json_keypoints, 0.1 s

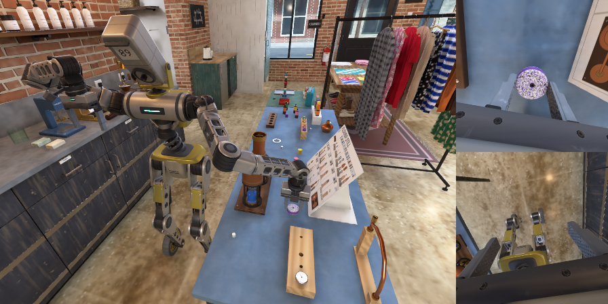R 315 -134 436, 0 0 -100, 0 -100 0, 110. L 171 630 44, -8 1 -100, 9 100 0, 49. Base. Camera 909 559 751, -82 -23 -51, -25 97 -4
{"right": {"points": [314.6, -134.5, 555.8, 314.7, -69.3, 435.9, 314.6, -199.3, 435.7]}, "left": {"points": [180.2, 629.6, 163.7, 174.2, 664.6, 44.0, 168.0, 596.1, 44.0]}, "base": [0.0, 0.0, 0.000]}

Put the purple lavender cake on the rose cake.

{"right": {"points": [314.5, -134.6, 555.8, 314.7, -69.4, 435.9, 314.6, -199.4, 435.7]}, "left": {"points": [174.9, 622.7, 202.0, 167.8, 655.7, 82.4, 163.9, 591.0, 82.3]}, "base": [-0.2, 0.0, 0.000]}
